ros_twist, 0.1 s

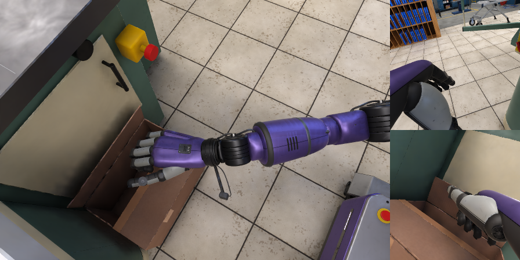R 1031 152 277, 42 38 -83, 80 27 53, 0, tips 112 167 140, 39 109 163, 9 113 172, -21 104 163, -52 95 141. L 635 507 507, 41 2 -91, 5 -100 0, 168, tips 26 18 216, 37 -182 218, 7 -183 219, -22 -184 213, -49 -181 180. Camera 752 206 1193, 23 -28 -93, -85 -52 -6

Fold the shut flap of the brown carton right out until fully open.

right_twist: {linear: {x: 0.003, y: 0.003, z: -0.008}, angular: {x: 0.01, y: -0.05, z: 0.02}}
right_gripper: {position: 0.000}
right_thumb: {thumb_x: 0.000, thumb_y: 0.000, thumb_z: 0.000}
right_index: {index_x: 0.000, index_y: 0.000, index_z: 0.000}
right_middle: {middle_x: 0.000, middle_y: 0.000, middle_z: 0.000}
right_ring: {ring_x: 0.000, ring_y: 0.000, ring_z: 0.000}
right_little: {little_x: 0.000, little_y: 0.000, little_z: 0.000}
left_twist: {linear: {x: 0.000, y: 0.000, z: 0.000}, angular: {x: 0.00, y: 0.00, z: 0.00}}
left_gripper: {position: 0.168}
left_thumb: {thumb_x: 0.000, thumb_y: 0.000, thumb_z: 0.000}
left_index: {index_x: 0.000, index_y: 0.000, index_z: 0.000}
left_middle: {middle_x: 0.000, middle_y: 0.000, middle_z: 0.000}
left_ring: {ring_x: 0.000, ring_y: 0.000, ring_z: 0.000}
left_little: {little_x: 0.000, little_y: 0.000, little_z: 0.000}
